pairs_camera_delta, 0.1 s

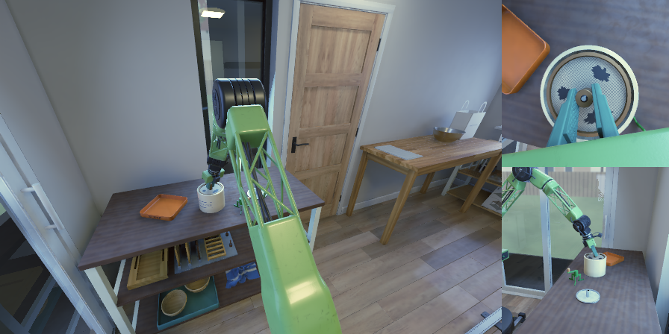R -236 116 1100, -30 68 67, 72 -30 62, 21. Camera 1578, 0 -90 -44

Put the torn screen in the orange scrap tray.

position x=+0 y=-29 z=-14 grip=-21
